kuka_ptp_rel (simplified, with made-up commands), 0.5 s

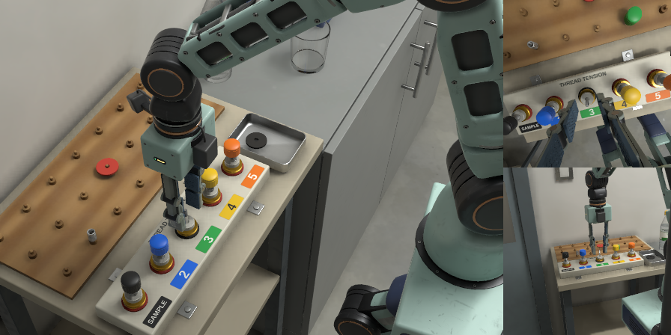R joints -20 15 -9 115 3 50 17, 438 88 88, 1 0 -100, -13 -99 0, 36. Torso joints 309. Camera 115 690 961, 22 -62 -76, -94 -35 1

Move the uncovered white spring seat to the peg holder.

PTP_REL {A1 0.22, A2 1.57, A3 0.18, A4 1.08, A5 0.36, A6 -2.63, A7 -0.33}
